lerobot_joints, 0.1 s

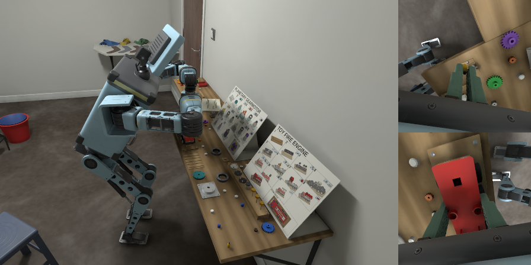R joints 125 21 -94 121 -88 86 -4, 371 -36 67, 0 0 -100, -97 -25 0, 49. L joints 122 53 -85 133 94 -94 -35, 382 203 95, 0 0 -100, 90 -43 0, 8. Torso joints 342. Base. Camera 391 -1376 871, 3 86 -51, 100 -2 4
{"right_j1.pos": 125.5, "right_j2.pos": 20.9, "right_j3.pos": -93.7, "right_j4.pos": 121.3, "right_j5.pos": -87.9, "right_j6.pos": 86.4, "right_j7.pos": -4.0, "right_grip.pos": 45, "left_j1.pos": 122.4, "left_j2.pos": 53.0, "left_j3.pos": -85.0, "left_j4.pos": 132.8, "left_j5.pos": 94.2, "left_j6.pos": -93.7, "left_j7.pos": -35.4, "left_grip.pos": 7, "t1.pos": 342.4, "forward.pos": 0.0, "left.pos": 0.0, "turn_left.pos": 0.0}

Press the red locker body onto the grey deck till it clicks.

{"right_j1.pos": 124.8, "right_j2.pos": 20.7, "right_j3.pos": -94.3, "right_j4.pos": 121.1, "right_j5.pos": -88.9, "right_j6.pos": 86.0, "right_j7.pos": -4.0, "right_grip.pos": 36, "left_j1.pos": 122.4, "left_j2.pos": 53.0, "left_j3.pos": -85.1, "left_j4.pos": 132.6, "left_j5.pos": 94.2, "left_j6.pos": -93.7, "left_j7.pos": -35.5, "left_grip.pos": 0, "t1.pos": 342.2, "forward.pos": 0.0, "left.pos": 0.2, "turn_left.pos": 0.0}
